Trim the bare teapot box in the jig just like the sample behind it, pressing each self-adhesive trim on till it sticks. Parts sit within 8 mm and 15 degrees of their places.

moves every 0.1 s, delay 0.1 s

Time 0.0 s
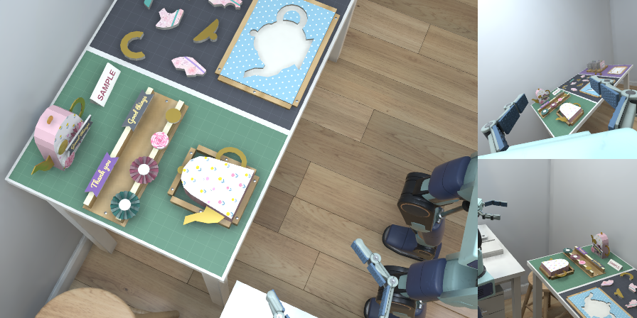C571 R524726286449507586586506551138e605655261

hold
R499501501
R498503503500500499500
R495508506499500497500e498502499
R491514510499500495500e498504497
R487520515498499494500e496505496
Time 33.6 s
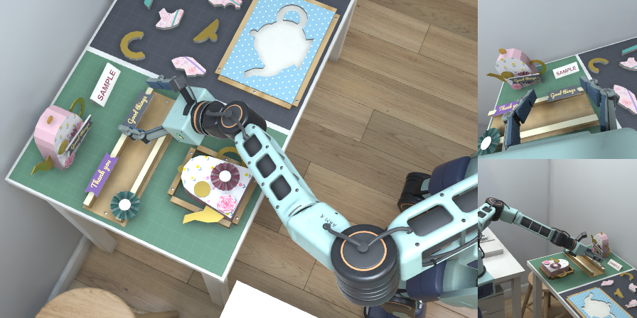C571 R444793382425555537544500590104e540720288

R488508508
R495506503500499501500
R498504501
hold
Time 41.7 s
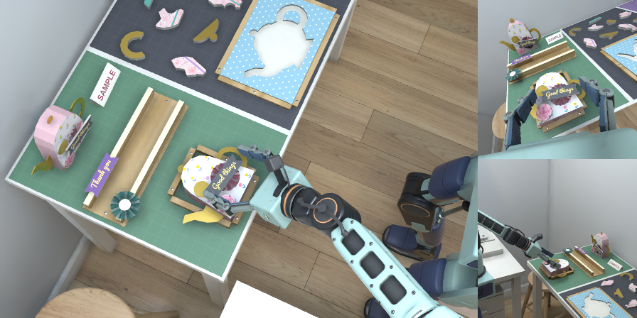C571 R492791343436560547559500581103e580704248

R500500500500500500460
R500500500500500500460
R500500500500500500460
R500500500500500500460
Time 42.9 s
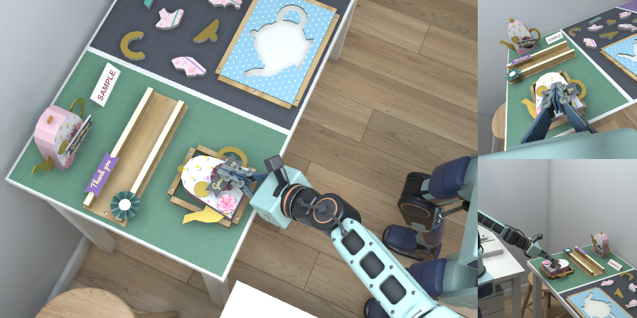C571 R492791343436560547559500581000e580704248

R499506501
R499508501
R499508500
R499505500
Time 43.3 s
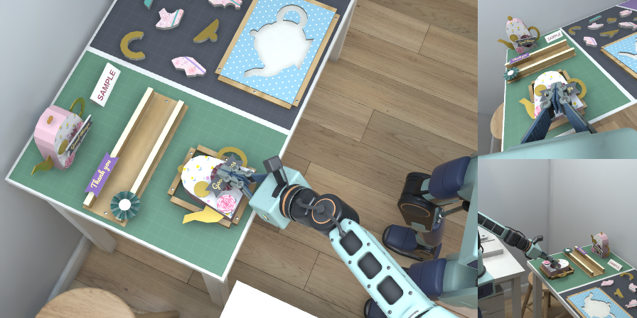C571 R492794343436560547559500581000e579707248

hold
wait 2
R500501500
R500498500
R500493500
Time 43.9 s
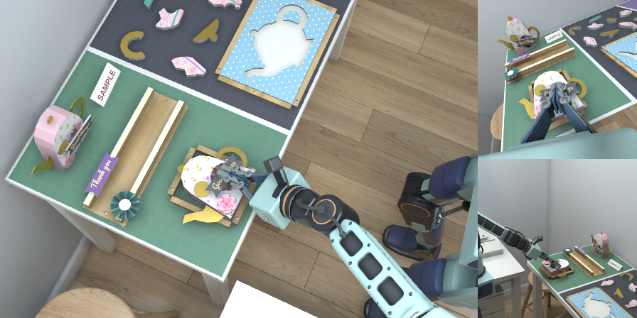C571 R492794343436560547559500581000e579707248

R500488500
R500491500
R500497500
hold
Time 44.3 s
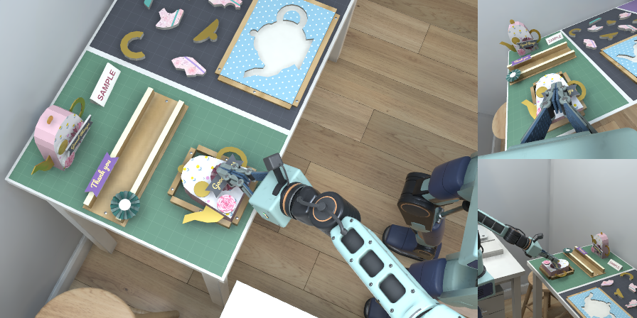C571 R492790343436560547559500581000e579703248

hold
R500494500500500500540
R500487499500500500540
R501478497500500500540
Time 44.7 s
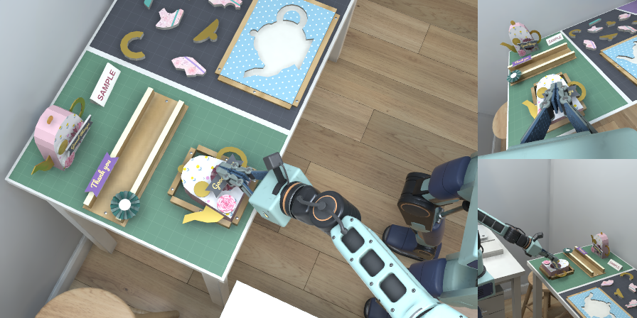C571 R492788343436561547559500581009e580700248

R503470496500500500540
R505465493500500500540
R506463492501500500540
R505468492501500500540
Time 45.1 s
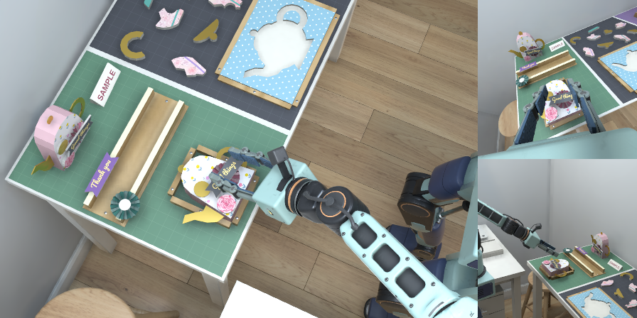C571 R494773340436560547559499581065e585684250

R504475493500501501540
R503484495500501501540
R502492497500500500540
R500498499500500500531
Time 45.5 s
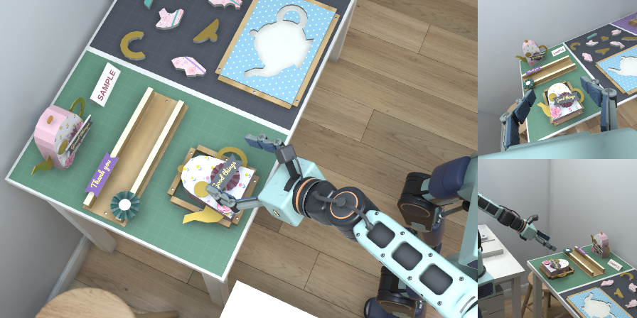C571 R496766338436560547559500581121e590676251

hold
hold
R500500500
hold
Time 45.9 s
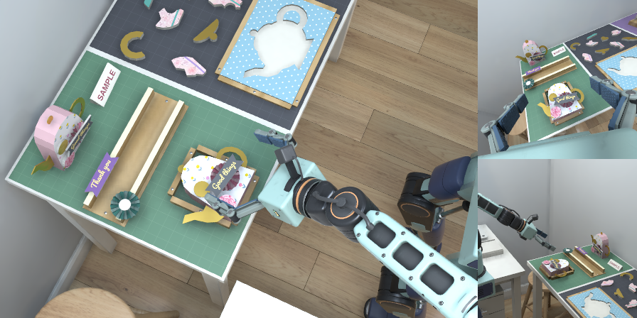C571 R495766338436560547559500580138e590676251

hold
hold
hold
hold
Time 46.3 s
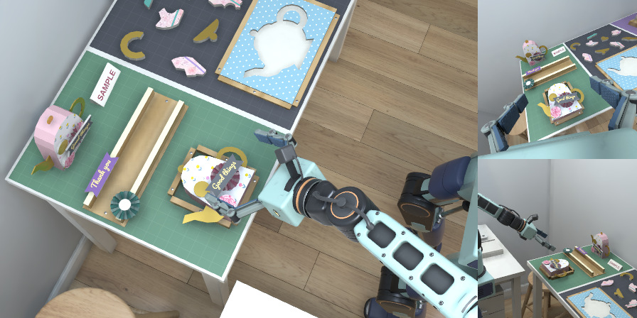C571 R495766338436560547559500580138e591676251

hold
hold
hold
hold
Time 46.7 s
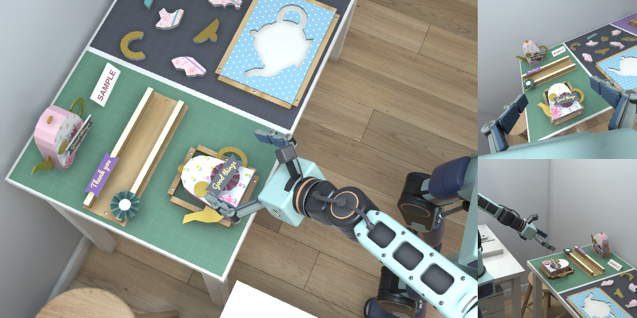C571 R495766338436560547559500580138e591676251

done
